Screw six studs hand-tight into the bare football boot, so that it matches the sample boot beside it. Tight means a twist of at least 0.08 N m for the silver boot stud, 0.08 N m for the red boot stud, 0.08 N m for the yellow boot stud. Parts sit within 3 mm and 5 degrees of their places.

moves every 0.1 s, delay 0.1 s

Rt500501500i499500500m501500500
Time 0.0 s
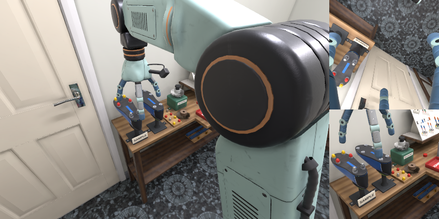C535 R477568358499600500426499433142t500418647i571541647m429541647e524514285 E458536

R500503498500502500500t500512500i490494500m510494500
R499509494500505499500
R499517488500511499500t500511500i491495500m509495500
R498525483500516500500t500507499i491495499m509495499
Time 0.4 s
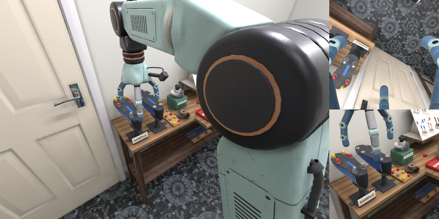C535 R477571356500600500422500437126t500429647i561535647m438535647e524514284 E458536

R498531479500520500500t500506500i491495500m509495500
R498533477500521500500t500505500i491495500m509495500
R498530479500519500500t500506500i490494500m510494500
R498525483500516500500t500507500i490494500m510494500
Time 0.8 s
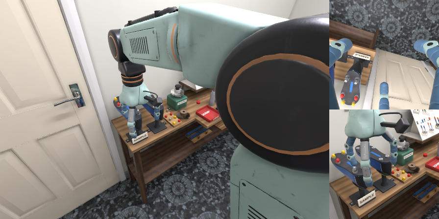C535 R476584347500600500407500462107t500436647i552530647m448530647e527512278 E458536

R499518487500512501500t500508500i490494500m510494500
R499513491500508501500t500508500i490494500m510494500
R499507495500505500500t500508500i490494500m510494500
Rt500508500i490494500m510494500
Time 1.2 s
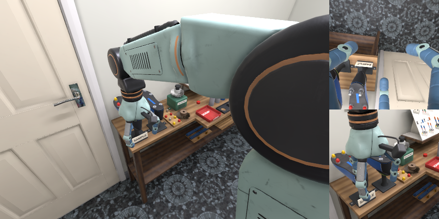C535 R476592342500600500402500478082t500446647i540523647m460523647e529512275 E458536

Rt500508500i489494500m511494500
Rt500511500i489494500m511494500
Rt500512500i495497500m505497500
Rt500512500i495497500m505497500
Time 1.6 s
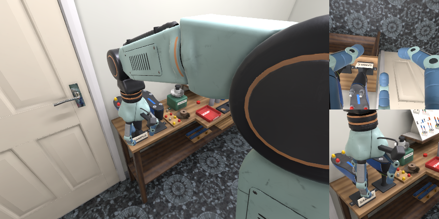C535 R475592341500600500402500479056t500457647i528516647m472516647e529512275 E458536

Rt500512500 B502497500
Rt500502499i494496498m506496498 B504493499
Rt500503500i499499500m501499500 B506490498
Rt500503499i497498499m503498499 B508486498
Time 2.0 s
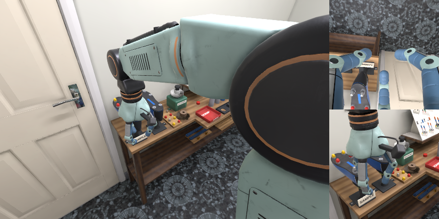C535 R476592341500600500402500479042t500467646i524513646m476513646e529512275 E458536

Rt500508499i494497498m506497498 B511482497
Rt500501500i500501500m500501500 B513479496
Rt500501501i503502501m497502501 B515476496
Rt500499501 B516473496
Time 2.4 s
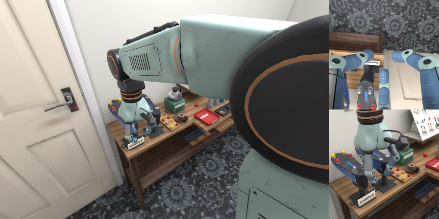C535 R476592341500600500402500479035t500472646i521512645m479512645e529512274 E458536

B518471495
R501500501 B519468495
B521466495
B522464494
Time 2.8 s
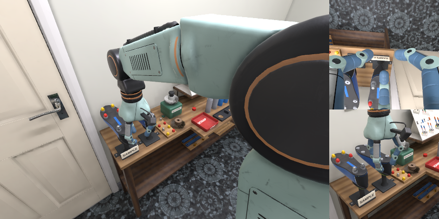C535 R476592342500600500402500479041t500471647i525514647m475514647e529512273 E458536

B522463494
B523462494
B524462494
B524461494
